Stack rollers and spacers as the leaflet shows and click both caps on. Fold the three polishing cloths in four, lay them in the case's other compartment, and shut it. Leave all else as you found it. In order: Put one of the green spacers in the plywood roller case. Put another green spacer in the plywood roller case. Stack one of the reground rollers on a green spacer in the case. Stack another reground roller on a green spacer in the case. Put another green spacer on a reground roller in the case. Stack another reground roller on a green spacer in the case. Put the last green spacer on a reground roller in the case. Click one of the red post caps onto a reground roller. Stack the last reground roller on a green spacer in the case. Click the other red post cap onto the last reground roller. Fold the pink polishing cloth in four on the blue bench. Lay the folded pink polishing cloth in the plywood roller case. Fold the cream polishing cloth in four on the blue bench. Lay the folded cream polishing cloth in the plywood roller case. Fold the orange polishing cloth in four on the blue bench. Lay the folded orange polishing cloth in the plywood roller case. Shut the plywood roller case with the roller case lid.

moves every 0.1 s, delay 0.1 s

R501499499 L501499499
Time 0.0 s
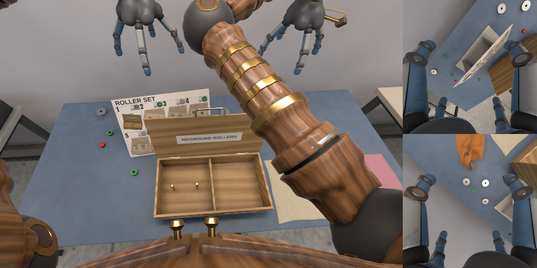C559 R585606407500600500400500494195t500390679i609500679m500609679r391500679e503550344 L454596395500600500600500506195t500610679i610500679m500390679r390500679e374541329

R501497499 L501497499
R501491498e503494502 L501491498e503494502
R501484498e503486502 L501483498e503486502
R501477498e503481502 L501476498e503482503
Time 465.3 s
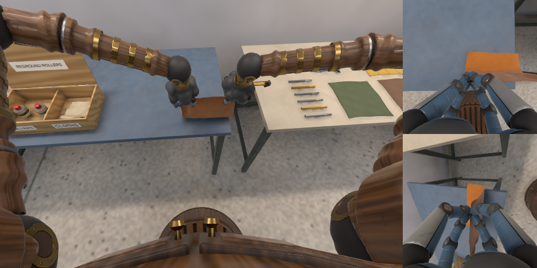C559 R536654391498591542432530433003t500489676i512502676m501511675r490498675e631558331 L480654388498591542567470568004t500508681i508498683m496485678r486499677e390545340

R501513480e504508498 L500513479
R500511479501500500500e503509499 L500511479501500500500
R500509478500500500500e502508498 L501509478500500500500
R501507478 L501508477
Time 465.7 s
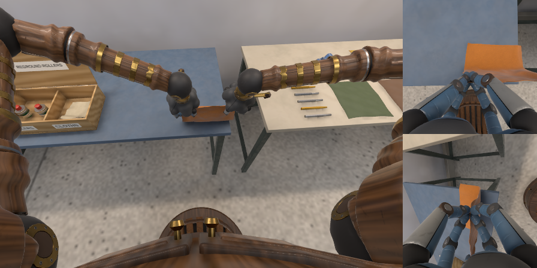C559 R536661382498590543432531433003t500489676i512502676m501511675r490498675e633563330 L481661380498590543567469567004t500508681i508498683m496485678r486499677e390550340

R501506477498500500500 L501506477499500500500e501505501
R500505476 L501504476498500500500e501503501
R501504476498500499500 L500503476e500503501
R500503476 L500504476498500500500e501505501
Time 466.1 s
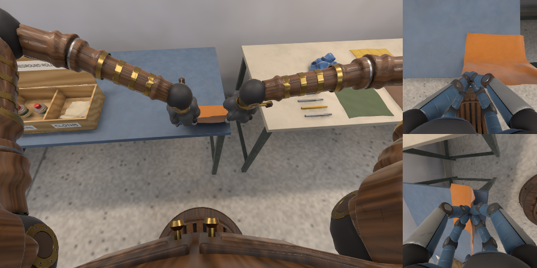C559 R536663373498591542432529432003t500489676i512502676m501511675r490498675e635565328 L481663370498591542567470568004t500508681i508498683m496485678r486499677e390551341

R500504475498500500500 L501505476498500500500e503505502
R501504476498500500500 L501504476498500500500
R501503476498500500500 L501503476498500500500
R500503476 L501504476
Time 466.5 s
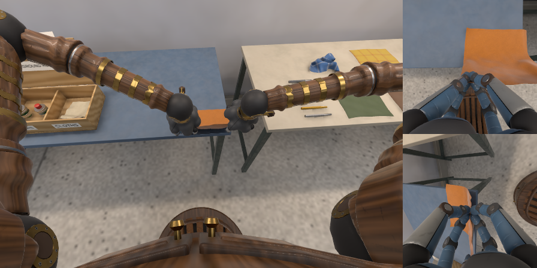C559 R537665362498592539432528432003t500489676i512502676m501511675r490498675e637567327 L482665359498592540567472568004t500508681i508498683m496485678r486499677e391554342

R500503479499500499500 L501504479499500500500
R500503483498500499500 L500503483
R500502487 L500501487499500500500
R500501490 L500501490
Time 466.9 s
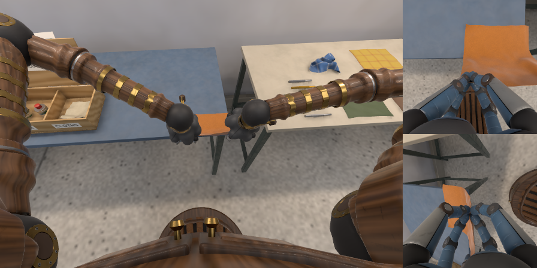C559 R537667354498593537433527431003t500489676i512502676m501511675r490498675e637570326 L482667351498592538567473569004t500508681i508498683m496485678r486499677e392557342

L500500494499500500500
hold
hold
L499500499
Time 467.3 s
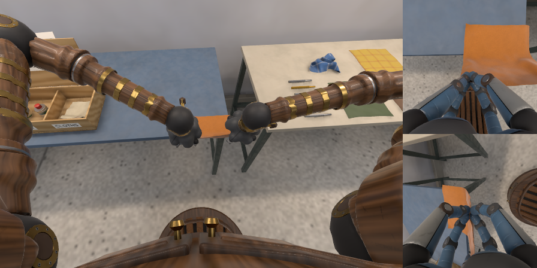C559 R537667351499593537432526431003t500489676i512502676m501511675r490498675e637570326 L483667348498593537567473569004t500508681i508498683m496485678r486499677e392557343

hold
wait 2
R501500497 L499499497
R502500495 L500499496499500500500
R502500494499500500500 L500500495
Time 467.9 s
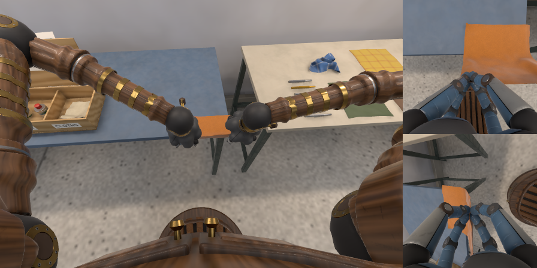C559 R538667351499593537432526431003t500489676i512502676m501511675r490498675e638570326 L482667348498593537567474569004t500508681i508498683m496485678r486499677e392558343

R502499495 L500500495
R501499497
hold
hold
L499499500499500500500
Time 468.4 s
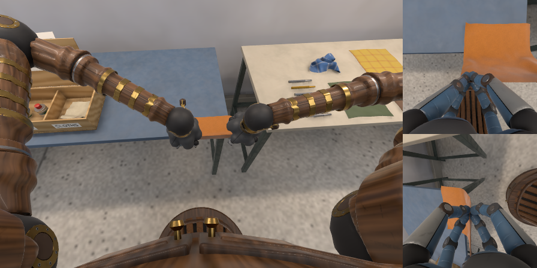C559 R539667349498593536432526431003t500489676i512502676m501511675r490498675e639570325 L483667347498593536567474569004t500508681i508498683m496485678r486499677e392558343

R499498502499499500500 L499498502498500500500
R498498505498499500500 L498498505498500500500
R499498509496500500500 L498498509497500500500
R498497512495500500500 L498498512495500500500e494492497
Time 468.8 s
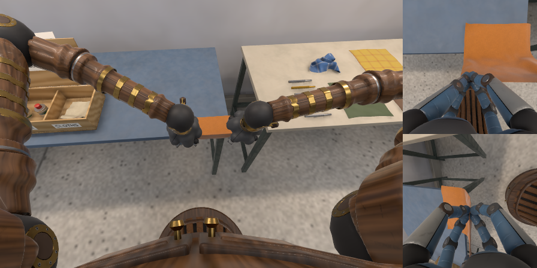C559 R538667351498594534433524430003t500489676i512502676m501511675r490498675e638569325 L483667348498594534567476570004t500508681i508498683m496485678r486499677e392557342

R498496516493500500500 L498497515493500499500e494490496
R498497518492500499500 L498496518492500499500
R498498518492500499500 L498498518492500499500
R498500516492500500500e492492508 L498500517492500499500e496501498
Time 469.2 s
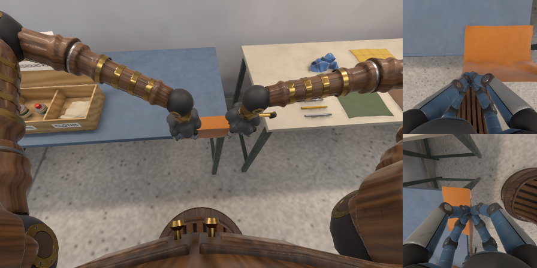C559 R538666357499597525433518428003t500489676i512502676m501511675r490498675e636564327 L482666354498597525567483572004t500508681i508498683m496485678r486499677e390553341

R498500516492500500500 L498501516492500499500e497502499
R498501515492500500500 L498502515492500499500
R498503515493500500500 L498504514492500500500
R499505514493500499500 L499505514492500500500
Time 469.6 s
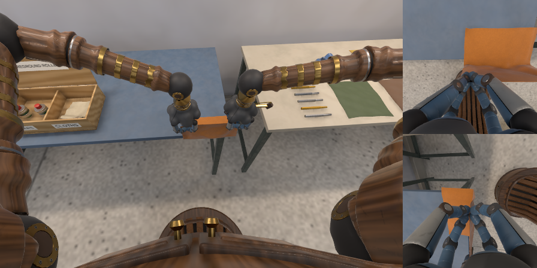C559 R538667364499599512433508426003t500489676i512502676m501511675r490498675e633562330 L482667362499599512567491574004t500508681i508498683m496485678r486499677e389553340

R499506514492500499500 L499506514493500499500
R498507514492500500500 L498507514493499499500
R498507513493500500500 L498508513492500499500
R499508512493500499500 L498508512492500499500
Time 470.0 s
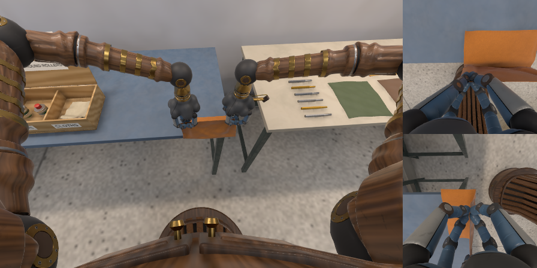C559 R537670371500600500433500426003t500488677i512502676m501511675r490498675e629564334 L482670368500600500567500574004t500508681i508498683m496485678r486499677e390557341

R499509512492500499500 L498508513493500500500
R499509513492500499500 L499509513493500500500
R499509513493500499500 L499509513492500499500
R499509513493500500500e484510510 L498510512492500499500
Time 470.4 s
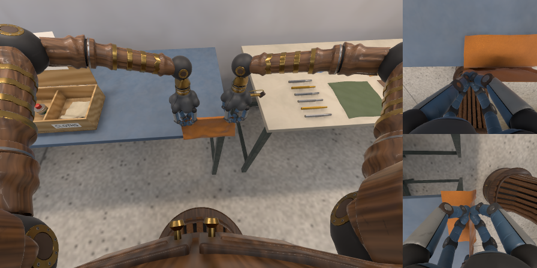C559 R537674376501599488433491426003t500488677i512502676m501511675r490498675e623569338 L481674373500599488567509574004t500508681i508498683m496485678r486499677e393564343

R498509512492500500500 L498510512493500500500
R499510512492500499500 L499510512493500500500
R499511513493500499500 L498511513492500500500
R498511513493500499500 L498511513492500499500
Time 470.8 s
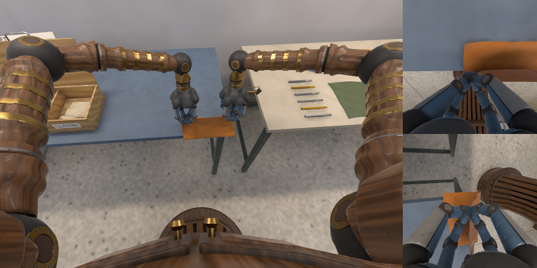C559 R537679382501597475433482428003t500488677i512502676m501511675r490498675e616574342 L481679379501597475567518572004t500508681i508498683m496485678r486499677e398571344

R499511512493500499500 L498511513493500499500
R499511512493500499500 L499512512493500500500
R499512513493500499500 L499513512493500500500
R499513513493500499500 L499513512493500500500
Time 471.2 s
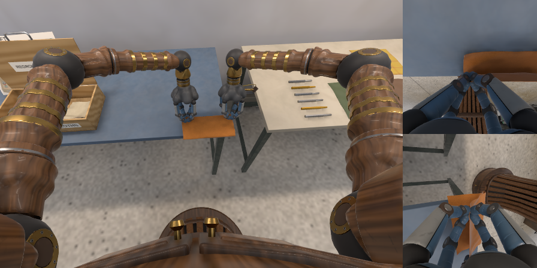C559 R537684387502593464433474430003t500488677i512502676m501511675r490498675e607581346 L481684385502593463567526569004t500508681i508497683m496485679r486499677e406579346

R498512511494500499500e471514509 L499512511494500500500
R498510508496500499500t500514491e474511508 L499511509496500500500
R499508506498500500500e480510506 L498509506498500500500
R500506504499500500500 L499505503499500500500
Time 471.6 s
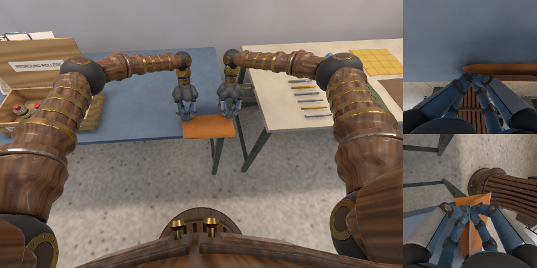C559 R536690392502589455433468433003t500488677i512502676m501511675r490498675e596586349 L480690389502589454567533566004t500508681i508497683m496484679r486499677e417587347

L499502501
L500500499500500500500
hold
hold
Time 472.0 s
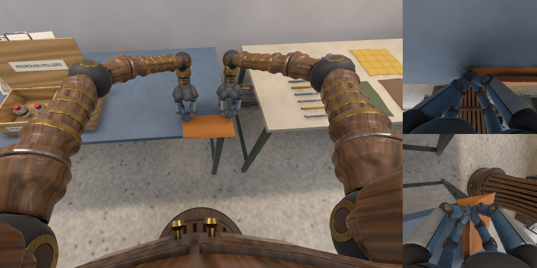C559 R536691394502589454433467434003t500488677i512502676m501511675r490498675e594587350 L480692391503588453567534566004t500508681i508497683m496484679r486499677e419588347

hold
R499499498499500500500t500511494i485498491m499487492r515502491 L499499498t500480487i468503480m504524485r523501486
R500499496t500509495i487498492m499489493r513502492 L499499497t500489492i481503489m504517492r516501493
R500499495t500506497i491498495m499493496r508502495 L499499496t500504497i504503497m504503498r502501499
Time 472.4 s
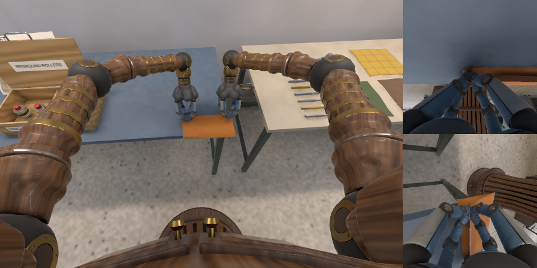C559 R536691393502588453433466434003t500488677i512502676m501511675r490499676e594588350 L480692390502588453567534566004t500508681i508498683m496484679r486499678e419588347

R500498495t500498500i500498500m499501501r499501500 L500498496t500503499m504504500r503501501
R499498496t500491502i508498503m499510504r490501503 Lt500509500i512501498m503498501r497500501
R499498498t500493502i507498503m498508504r491502503 L500498498t500504499i507500496m503499501r499500501
R499498499t500489502i512499503m499513503r486502503 L499498499t500509498i511500495m502493500r493500500
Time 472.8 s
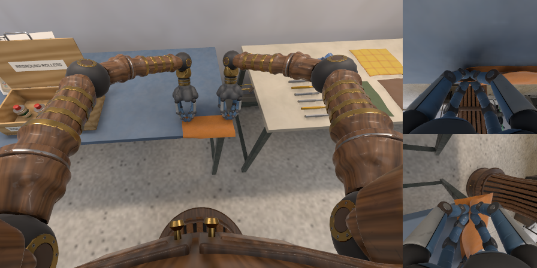C559 R536691392502588453433467434013t500483678i516500677m501516677r485499677e595587350 L480691390502588453567533566010t500516680i515500680m500486679r485500679e418588347

R500497500t500497500i504500501m500504501r495501501 L499498500t500501499i501500499m500498500r498500500
R500497501t500494500i507500500m500507500r493500500 L499498500t500505500i504500501m499493500r493500500
R499498501t500499500i501500500m500502500r499499500 L500498501i502500502m499495500
R499498502t500493500i507500500m500507500r494500500 L499497502t500509501i508500501m500490500r490500500
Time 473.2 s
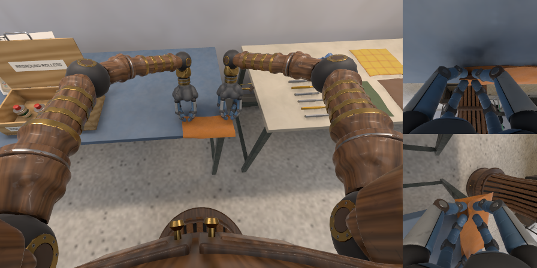C559 R536690393502588453433466434029t500476679i524500679m500524679r476500679e595587350 L480691390502588453567534566020t500521679i521500678m500481679r481500679e418588347

R499497504t500498500i502500500m500502500r498500500 L499496503t500502500i502500500m500497500r497500500
R499495506t500493500i507500500m500507500r493500500 L499495506t500506500i506500500m500493500r493500500
R499492507t500491500i510500500m500510500r490500500 L499493508t500509500i510500500m500490500r490500500
R499487510m500509500 L499488509t500511500i512500500m500488500r488500500
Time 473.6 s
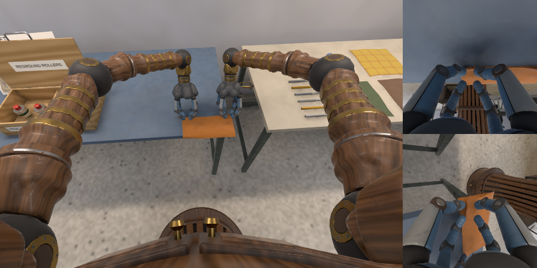C559 R536689395502588453433466434040t500470679i529500679m500529679r471500679e593587350 L480689393503588453567533566034t500527679i526500679m500474679r473500679e420587348

R498483511 L498483511t500508500
R498478510e488489506 L499478510
R499477507 L499476507
R500484503 L499484502
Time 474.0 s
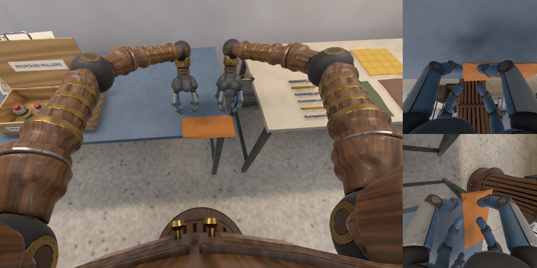C559 R536681400502588453433467434054t500463679i537500679m500537679r463500679e591583352 L480681398503588453567533566054t500537679i537500679m500463679r463500679e423584348

hold
hold
R499500499 L500500499
Rt500498500i502500500m500502500r498500500 Lt500503500i503500500m500497500r497500500
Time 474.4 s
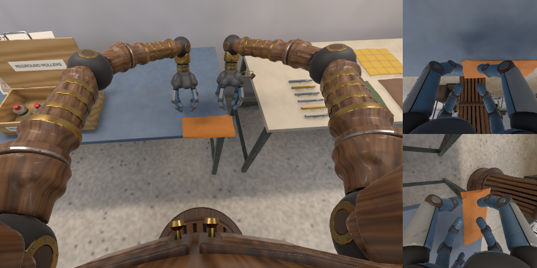C559 R536678401502588453433466434054t500463679i537500679m500537679r463500679e591581352 L480679398503588453567533566055t500537679i537500679m500463679r463500679e422582349

R500499498501502500500t500492500i508500500m500508500r492500500 L497498496501500500500t500508500i509500500m500491500r492500500
R502499496501504501500t500492500i508500500m500508500r492500500 L494497493502500500500t500513500i514500500m500486500r486500500
R504499495501507502500 L491497491504500500500t500514500i515500500m500485500r485500500
R504499495502510502500m500503500 L489497488505500500500t500510500
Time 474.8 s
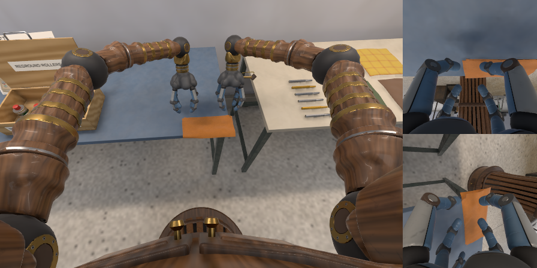C559 R536679400499589454430466437068t500456679i544500679m500544679r456500679e593581351 L478678397502589455567532567075t500547679i547500679m500453679r453500679e419581349

R505499494503512503500 L486496485505500500500
R506499493503514503500e525501489 L484494484506500500500
R508499493503515503500 L483494483507500501500
R507499493503515504500 L483495482507499501500
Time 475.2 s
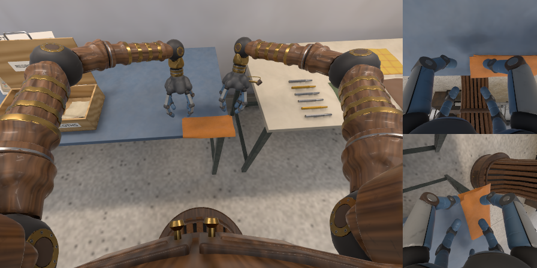C559 R538679398488590459420466450071t500455679i545500679m500545679r455500679e604581347 L472677391501593463567526569090t500555679i555500679m500445679r445500679e405576346

R507500492502515504500 L483496482506499500500
R507500493502515504500 L483495483506500500500
R507500493503515504500e526505482 L483495483507500500500
R507500493503515504500e525503482 L483495482507500500500
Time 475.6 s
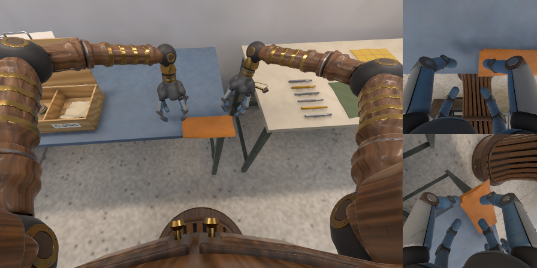C559 R541679396474591467413463468071t500455679i545500679m500545679r455500679e617583339 L465675384501596474567519572090t500555679i555500679m500445679r445500679e391569341

R507499492503515504500 L482495482506500500500
R507500492503515504500 L483496482506500500500
R507500493503515504500 L483495483507500500500
R506500492503515503500 L483495482507500500500
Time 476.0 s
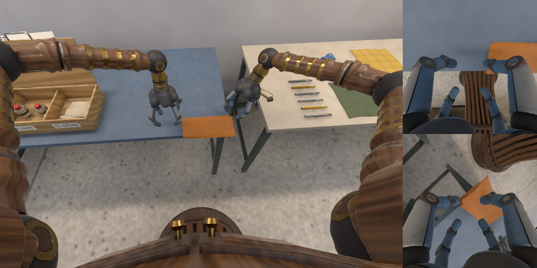C559 R544680393463590479410459487071t500455679i545500679m500545679r455500679e630584330 L457674377501599484567511574090t500555679i555500679m500445679r445500679e379563335

R506500492503515503500e520501480 L483496482506500501500
R507500492503515504500 L483497482506500501500
R507500493503515504500 L483497483507500500500
R506500492503515503500 L484499483507500500500
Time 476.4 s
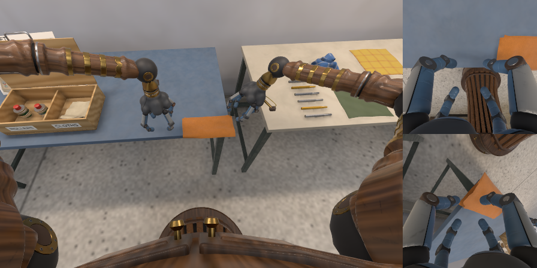C559 R547680391455589493411455506071t500455679i545500679m500545679r455500679e640585320 L450673371500600495567504574090t500555679i555500679m500445679r445500679e369557328

R506500492503515503500 L484502483506500501500
R506500492503515504500e515502479 L483503483506500501500
R506500492503515504500e514502479 L484505483506500500500
R505501492502514504500e511505481 L484507483506501500500
